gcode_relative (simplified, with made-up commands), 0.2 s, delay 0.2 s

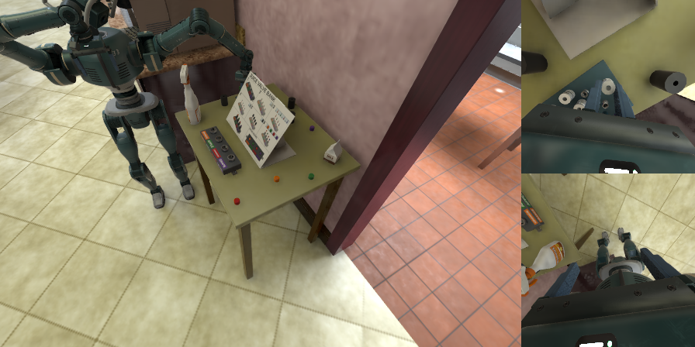R 288 17 381, 0 0 -100, 0 -100 0, 110. L 186 657 73, 21 -14 -97, -56 -83 -1, 23. Base. Camera 1412 316 907, -59 21 -78, 33 94 1

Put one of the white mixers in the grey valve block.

T2 G91 G1 X2.4 Y-44.7 Z20.1 A0.0 B0.1 C1.9 S18.7
